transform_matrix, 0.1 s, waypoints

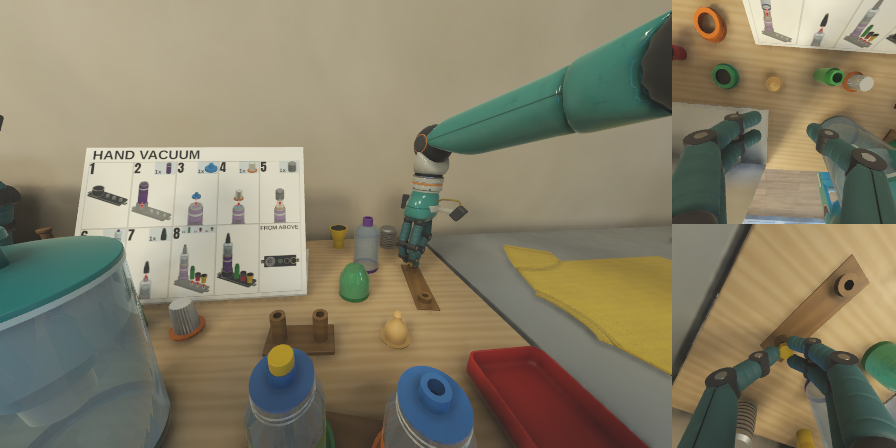R 624 -223 817, -5 6 -100, -62 78 8, 7, tips 0 -13 146, 12 11 147, -12 11 147. L 450 361 965, 0 1 -100, 1 -100 -1, 50, tips 0 34 145, 12 -33 147, -12 -33 147. Base. Head -5 21. Camera 200 -9 1062, 93 -9 -35, -10 -100 0
right matrix: -0.780 -0.624 -0.048 0.624 -0.626 0.777 0.063 -0.223 -0.002 0.080 -0.997 0.817; gripper: 0.007; thumb: 0.000 -0.013 0.146; index: 0.012 0.011 0.147; middle: -0.012 0.011 0.147
left matrix: 1.000 0.010 0.003 0.450 0.010 -1.000 0.013 0.361 0.003 -0.013 -1.000 0.965; gripper: 0.050; thumb: 0.000 0.034 0.145; index: 0.012 -0.033 0.147; middle: -0.012 -0.033 0.147
base: 0.000 0.000 0.000
head: -0.096 0.362

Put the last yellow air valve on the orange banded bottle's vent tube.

right matrix: -0.780 -0.623 -0.049 0.614 -0.625 0.778 0.064 -0.222 -0.002 0.080 -0.997 0.857; gripper: 0.000; thumb: 0.000 -0.009 0.143; index: 0.012 0.007 0.146; middle: -0.012 0.008 0.146
left matrix: 1.000 0.001 0.003 0.450 0.001 -1.000 0.014 0.361 0.003 -0.014 -1.000 0.965; gripper: 0.049; middle: -0.012 -0.034 0.147
base: 0.000 -0.001 0.000
head: -0.087 0.359
